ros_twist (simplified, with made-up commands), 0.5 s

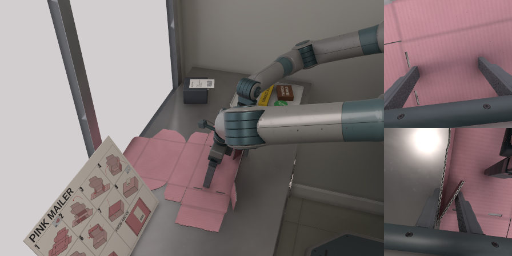R 584 -27 29, 2 21 -98, 100 8 3, 30. L 657 104 17, 23 1 -97, 3 -100 0, 120. Base. Camera 313 1112 1051, 30 -73 -61, -93 -35 -4

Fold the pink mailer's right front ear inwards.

right_twist: {linear: {x: 0.006, y: 0.000, z: 0.016}, angular: {x: -0.01, y: 0.00, z: 0.00}}
right_gripper: {position: 0.008}
left_twist: {linear: {x: 0.000, y: 0.000, z: 0.000}, angular: {x: 0.00, y: 0.00, z: 0.00}}
left_gripper: {position: 0.120}
cmd_vel: {linear: {x: 0.000, y: 0.000}, angular: {z: 0.000}}
